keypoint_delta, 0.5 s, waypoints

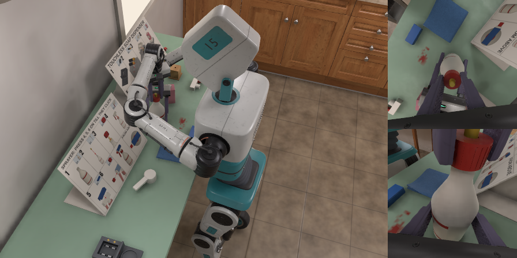R -134 1401 1231, 4 57 -82, -100 0 -4, 74. L -135 1263 1250, 0 100 0, -89 0 -46, 36. Base. Camera 1457, 2 76 64, 100 -3 0

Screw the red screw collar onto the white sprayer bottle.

R500500500489500500509499501 L500500500479500511521500489 B500500500
